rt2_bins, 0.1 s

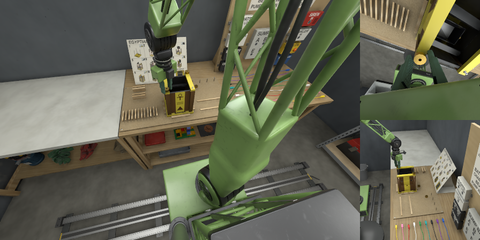R 496 122 194, 0 0 -100, 55 -83 0, 35. Camera 11 177 599, 57 -15 -81, -25 -97 0

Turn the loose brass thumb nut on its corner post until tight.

0 128 128 128 127 128 159 169
